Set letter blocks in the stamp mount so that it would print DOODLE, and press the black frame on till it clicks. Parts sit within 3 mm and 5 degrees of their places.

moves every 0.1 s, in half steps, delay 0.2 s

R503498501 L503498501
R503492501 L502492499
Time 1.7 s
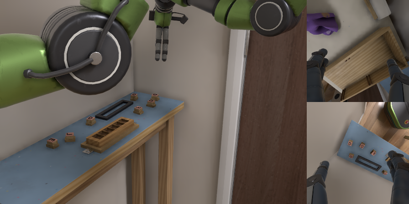C521 R511569550491599508506508401126t500425646i512574647m488574647e583529474 L396578344496600502470497595126t500575645i512426647m488426647e483525361

R503478501e498480501 L503478498e498480501
R503462498e498462501 L503460498e500462500
R503450498e498450501 L504448500e500450500
R503450498e498450501 L504448500e498450501
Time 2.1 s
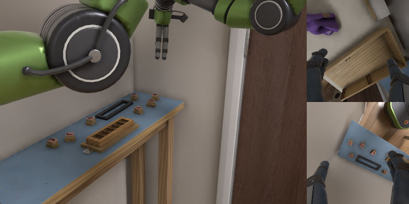C521 R510567550491599508506508401126t500425646i512574647m488574647e583528474 L396576344496600502470497595126t500575645i512426647m488426647e483525361

R504458500e498454501 L504458500e498454501
R503474501e498470501 L503474501e498470501
hold
hold
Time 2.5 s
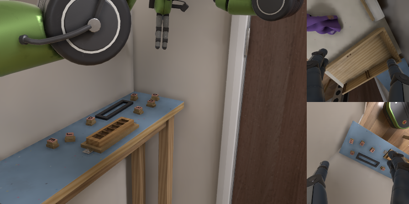C521 R511559550491599508506508401126t500425646i512574647m488574647e583520474 L396567344496600502470497595126t500575645i512426647m488426647e483516361

L502498499
hold
hold
R516508487499504503500t500503500i500497500m500497500
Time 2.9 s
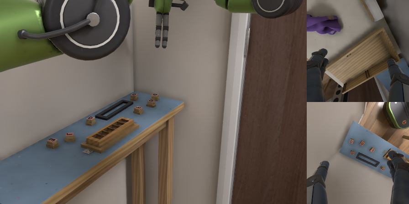C521 R510558550491599508506508401126t500425646i512574647m488574647e583518474 L396567344496600502470497595126t500575645i512426647m488426647e483514361

R527520471499510507500t500512500i500489500m500489500
R551540447501534522500i500488500m500488500
R568554428502558540500t500511499i500489499m500489499
R580564417505574554500t500510499i500490499m500490499
R582566413510578563500t500511500i500489500m500489500
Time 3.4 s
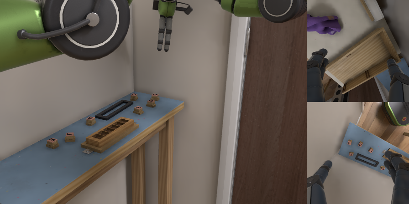C521 R514562546487599509498508400112t500435646i512564647m488564647e588521469 L396567344496600502470497595126t500575645i512426647m488426647e483514361

R579564415514576566500t500512500i500488500m500488500
R574564420516570566500t500510501i500492501m500492501
R570562425518560565500t500502500i500498500m500498500
R568560428517548559500t500507500i500495500m500495500
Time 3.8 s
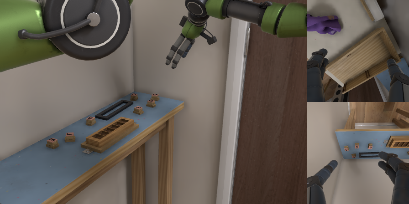C521 R528573530460588526450503413087t500447645i512551647m488551647e612528450 L396567344496600502470497595126t500575645i512426647m488426647e483514361

R557546438513532543500t500518498i500485499m500485499
R544534455506518524500t500505500i500496500m500496500
R525518475503508510500t500495500i500503500m500503500
hold
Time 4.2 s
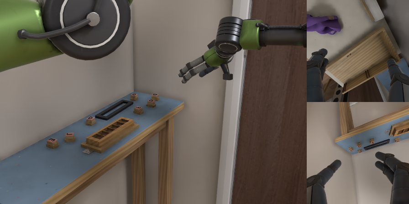C521 R539584518444566550427489433069t500457646i512544647m488544647e632526439 L396567344496600502470497595126t500575645i512426647m488426647e483514361

hold
hold
hold
hold
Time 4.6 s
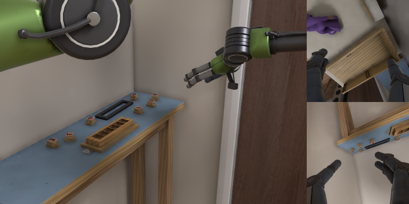C521 R542586515443563553425487435075t500453646i512546647m488546647e636525438 L396567344496600502470497595126t500575645i512426647m488426647e483514361

hold
R504498500
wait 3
B503499504
B512495514
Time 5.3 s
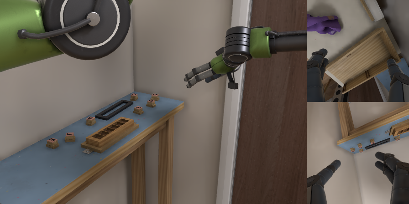C521 R542586515443563553425487435076t500453646i512546647m488546647e636525438 L396567344496600502470497595126t500575645i512426647m488426647e483514361

R503500501 B525489529
B537485543
B546482553
B552479560
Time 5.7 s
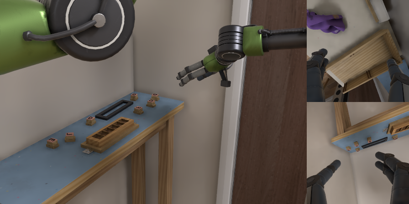C521 R534585518440562550429487431076t500453646i512546647m488546647e633525445 L399567338496600502464496593126t500575645i512426647m488426647e483514362

B555478563
B554479563
B549482558
B541484549
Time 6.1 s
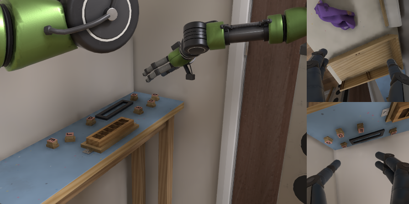C521 R504586532432563537443486419076t500453646i512546647m488546647e616525476 L404567331496600501447497585126t500575645i512426647m488426647e484514367

B530488536
B518492522
hold
hold
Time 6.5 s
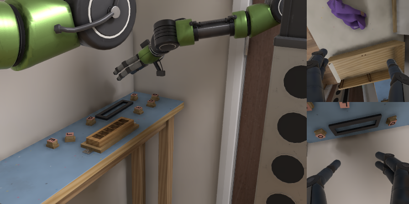C521 R481586537428563528454487412076t500453646i512546647m488546647e599525499 L409567324496600500436497577126t500575645i512426647m488426647e484514371

hold
hold
hold
hold
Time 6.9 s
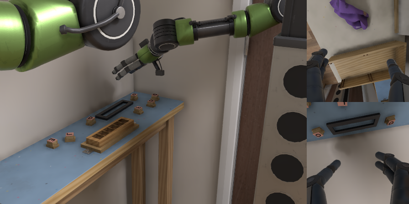C521 R482585536427563528455487412076t500453646i512546647m488546647e597525501 L411567323495600501436497577126t500575645i512426647m488426647e484514372

hold
hold
hold
hold
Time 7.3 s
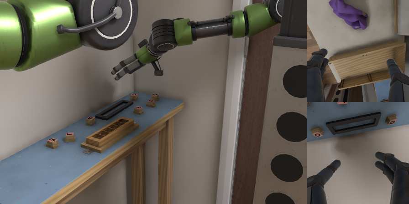C521 R481586537427563527455487412076t500453646i512546647m488546647e597525501 L410567324496600500436497577126t500575645i512426647m488426647e484514372

hold
hold
R514508513496506497500t500506500i500494500m500494500
R529516527493514492500t500512500i500488500m500488500
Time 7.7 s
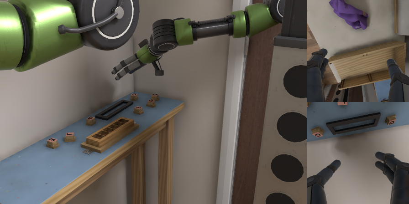C521 R481586537427563528455487412076t500453646i512546647m488546647e597525501 L410567323496600500436497577126t500575645i512426647m488426647e484514372

R545524544480538481500t500512500i500488500m500488500
R553530555466562468500t500512500i500488500m500488500
R558534559451578461500t500512500i500488500m500488500
R559536561440582458500t500502500i500498500m500498500
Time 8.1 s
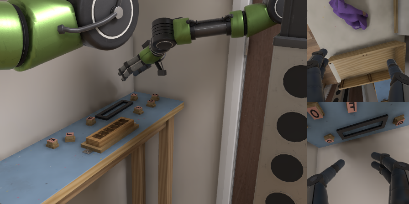C521 R487589542437570533442484420055t500463646i512536647m488536647e596525500 L410567324496600500436497577126t500575645i512426647m488426647e484514372

R561536565432580460500t500508498i500494499m500494499
R560538567428574465500t500502500i500498500m500498500
R563548568428564474500t500508498i500493499m500493499
R561554565436552480500t500501501i500498500m500498500
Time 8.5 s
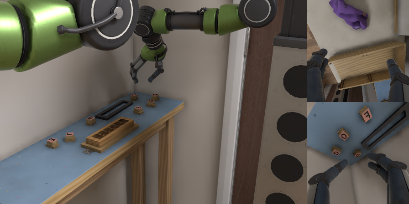C521 R498597553472593524408481466039t500472645i512528646m488528646e579528500 L410567323496600500436497577126t500575645i512426647m488426647e484514372

R546546546459534488500t500504499i500496499m500496499
R523530521481516495500t500510497i500492498m500492498
Rt500502500i500498500m500498500
R503504501t500497501i500501501m500501501
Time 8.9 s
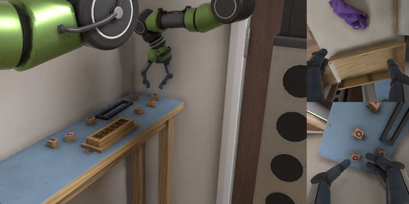C521 R507606563486599497401486500031t500476645i512524646m488524646e563527511 L410567324496600500436497577126t500575645i512426647m488426647e484514372

hold
Rt500496501
hold
R503500501i500501500m500501500
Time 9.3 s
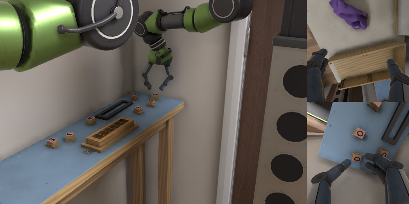C521 R508607563486599496401486501030t500476645i512523646m488523646e562527512 L410567323496600501436497577126t500575645i512426647m488426647e484514372

hold
R502506499
R502518499
R502530499
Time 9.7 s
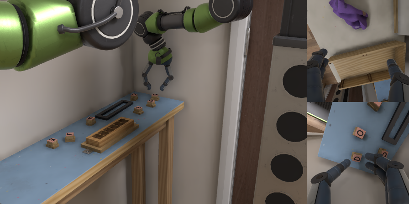C521 R508607563486599496401486501031t500475645i512524646m488524646e562527512 L410567324496600500436497577126t500575645i512426647m488426647e484514372

R503540501
R503536501
R503526501
R503512501
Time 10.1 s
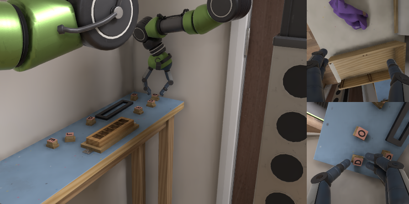C521 R508613563487599496401487501032t500475645i512524646m488524646e561526513 L410567324496600500436497577126t500575645i512426647m488426647e484514372

hold
hold
Rt500508500i500509500m500494500
Rt500509500m500493500
Rm500493500
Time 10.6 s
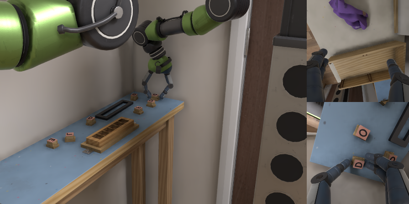C521 R508615563486599496401486501032t500475645i512524646m488524646e560526514 L410567324496600500436497577126t500575645i512426647m488426647e484514372

Rm500493500
Rt500502500m500492499
Rt500503500m500492499
Rt500505500m500491498
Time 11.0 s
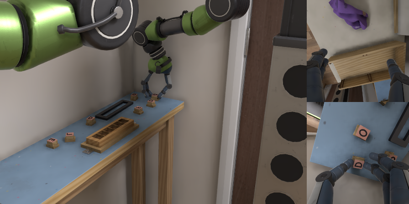C521 R508615563486599496401486501025t500483646i512533647m488517647e560526514 L410567324496600500436497577126t500575645i512426647m488426647e484514372

Rt500507500
Rt500508499
Rt500509498
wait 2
R500492500
R501476497502500503500
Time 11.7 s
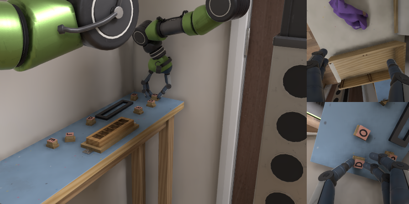C521 R508615563486599496401486501023t500485647i512533647m488517648e560526514 L410567324496600500436497577126t500575645i512426647m488426647e484514372

R495442482509502511500
R489414460516502525500
R478424428528502551500
R470450400537504575500
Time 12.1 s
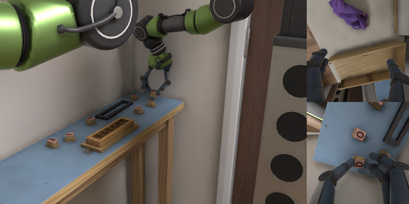C521 R507609561482598499402482501023t500485647i512533647m488518648e563527511 L410567324496600500436497577126t500575645i512426647m488426647e484514372

R464478381531504588500
R458490375515502590500
R453496373495498569500
R451498374478496542500
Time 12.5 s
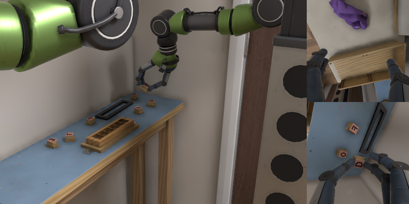C521 R500600543443580518418443495023t500485647i512533647m488518648e588527494 L410567323496600501436497577126t500575645i512426647m488426647e484514372

R445498373465496515500
R443500372461496492500
R438498372464500463500
R437496370468502438500
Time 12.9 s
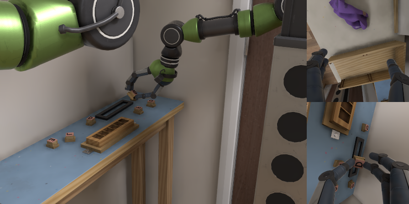C521 R490599520426567508434425504023t500485647i512533647m488518648e600524495 L410567324496600500436497577126t500575645i512426647m488426647e484514372

R436496368478504428500
R440500371487504432500
R451516390495502450500
R465532416498500471500
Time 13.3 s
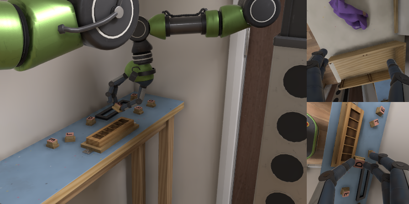C521 R479600496453588497413454516023t500485647i512533647m488518648e579528502 L410567324496600500436497577126t500575645i512426647m488426647e484514372

R483534452
R496522480
hold
hold
